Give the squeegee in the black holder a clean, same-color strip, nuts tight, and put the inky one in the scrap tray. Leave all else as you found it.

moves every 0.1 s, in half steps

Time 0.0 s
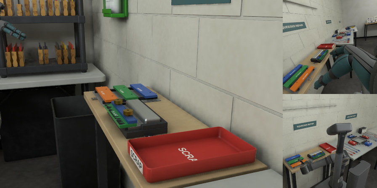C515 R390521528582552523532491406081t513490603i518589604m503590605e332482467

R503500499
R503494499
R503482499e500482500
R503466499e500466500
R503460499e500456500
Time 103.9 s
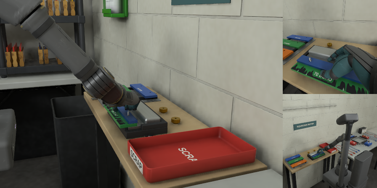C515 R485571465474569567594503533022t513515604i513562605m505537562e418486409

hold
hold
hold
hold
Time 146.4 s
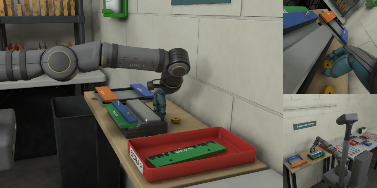C515 R514580477500600500476500597021t512521605i520554606m505554605e446532441

R500496500t502518495i498491497m500493497
R500484500t503518494i498489496m500492497
R500468500
R498446499t503518495
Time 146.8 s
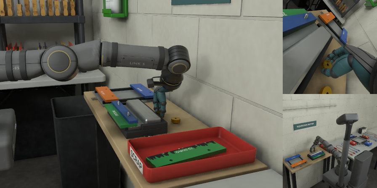C515 R514578477500600500476500597019t512522604i520554606m506554605e446532441

R494426500t502517495
R482412501500494500500
R461414501500482500500
R423438504500458500500
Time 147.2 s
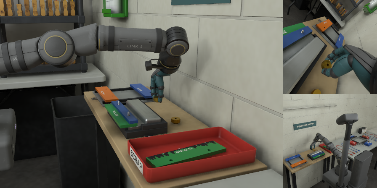C515 R512566477500600500473500596019t512522604i520554606m506553605e445522442

R390464505500432500500
R377484506500414500500e448408544
R381494506499400502500e459444544
R406498503499386502500e481490542
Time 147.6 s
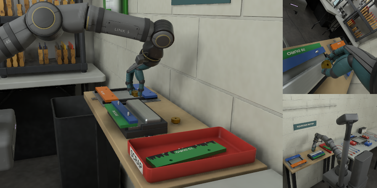C515 R492561478501600500430501571019t512522604i520554606m506553605e437505449

R428498503499374502500
R445500502499372502500
R454500501499382502500
R467502502499404502500e494508521
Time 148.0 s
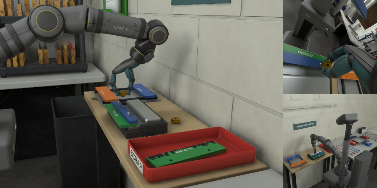C515 R483561479501600500401501511019t512522604i520554606m506553605e435507455

R476504501499432502500e496500509
R487510499499460502500
R494514498
R498512499t503518495
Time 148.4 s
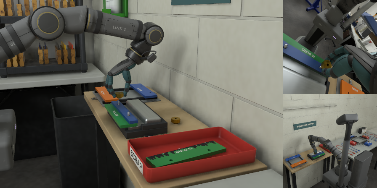C515 R481563479500600500401500488019t512522604i520554606m506553605e434507456

hold
hold
hold
hold
R498502499
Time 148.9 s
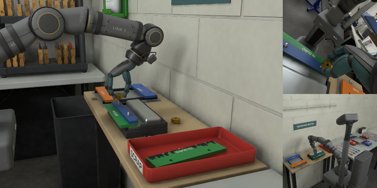C515 R481564479500600500401500487019t513522604i520554606m506553605e435508457

R496506499
R496508499
R498508499
R498506499
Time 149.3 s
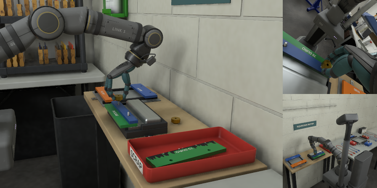C515 R480565479500600500401500487019t513522604i520554606m506553605e434507457

R498506499
hold
R500502500
R500502500
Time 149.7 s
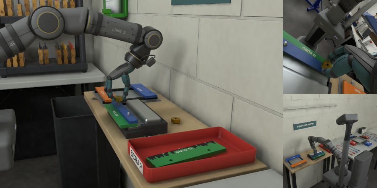C515 R480566479500600500401500487019t513522604i520554606m506553605e434507457

R500504500
R501506498
R501508498
R501508498
